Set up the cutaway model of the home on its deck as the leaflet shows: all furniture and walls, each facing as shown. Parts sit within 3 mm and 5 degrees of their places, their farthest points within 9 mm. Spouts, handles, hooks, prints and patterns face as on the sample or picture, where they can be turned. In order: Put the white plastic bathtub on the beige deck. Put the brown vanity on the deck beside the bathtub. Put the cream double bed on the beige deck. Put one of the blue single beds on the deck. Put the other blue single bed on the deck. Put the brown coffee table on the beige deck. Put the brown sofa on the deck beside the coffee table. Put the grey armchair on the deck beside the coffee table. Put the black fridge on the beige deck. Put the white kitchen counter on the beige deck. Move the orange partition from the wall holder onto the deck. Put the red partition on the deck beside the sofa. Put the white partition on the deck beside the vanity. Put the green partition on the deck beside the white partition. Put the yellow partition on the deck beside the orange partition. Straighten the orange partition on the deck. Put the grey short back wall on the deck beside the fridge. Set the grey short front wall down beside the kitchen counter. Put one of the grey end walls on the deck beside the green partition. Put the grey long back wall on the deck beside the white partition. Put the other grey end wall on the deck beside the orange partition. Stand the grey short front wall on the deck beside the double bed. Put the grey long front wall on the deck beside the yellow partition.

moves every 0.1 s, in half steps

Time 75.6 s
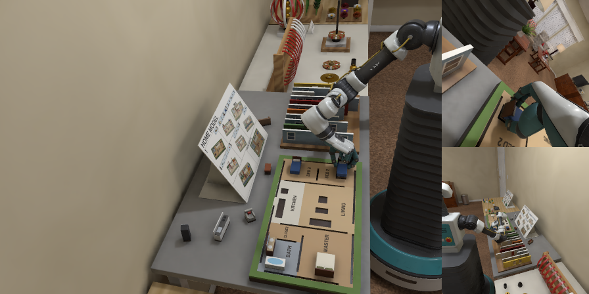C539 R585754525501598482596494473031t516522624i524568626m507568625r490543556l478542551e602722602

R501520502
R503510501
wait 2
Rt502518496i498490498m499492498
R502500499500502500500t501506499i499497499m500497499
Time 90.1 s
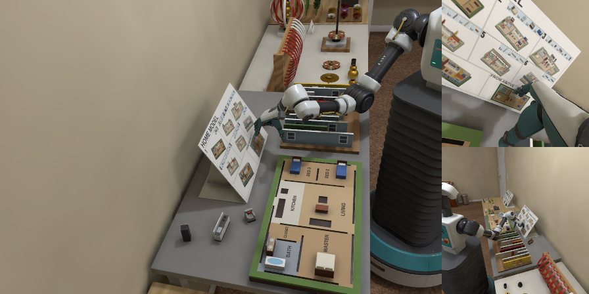C539 R521742566500600499412500547096t515490624i524603625m507603626r490540566l478539560e613721586

hold
R506476505500498500500
R510456518500496500500
R516444547500488500500
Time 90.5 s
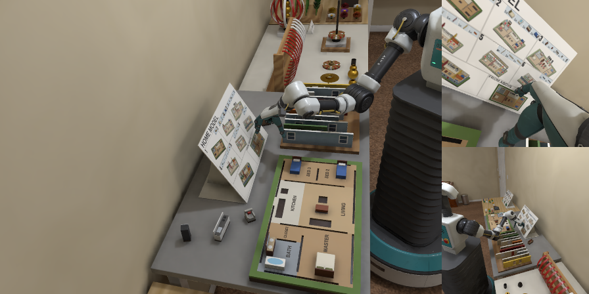C539 R522738568500600499411500546096t515490624i524603625m507603626r490540566l478539560e612721587

R524452573500482500500
R526464597500476500500
R524478605500472500500
R517488612502468499500
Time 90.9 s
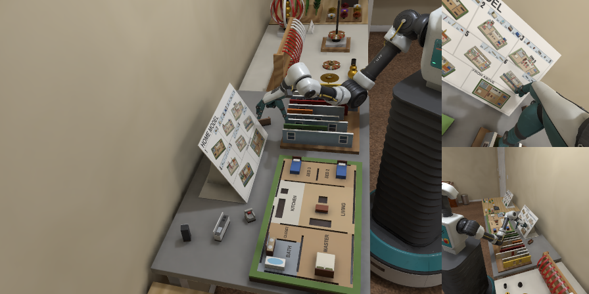C539 R526731586500600499405500531096t515490624i524603625m507603626r490540566l478539560e612726607

R508494609502464499500
R496496603500464500500
R486498592500464500500
R473510584500464500500
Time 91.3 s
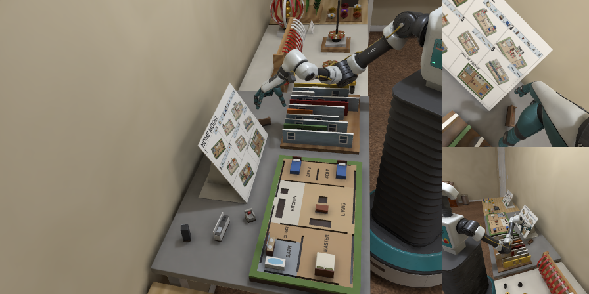C539 R526731608500600500400500506096t515490624i524603625m507603626r490540566l478539560e611720644

R460526576500464500500
R462554558500472500500
R471576535498482501500
R484580516498490501500
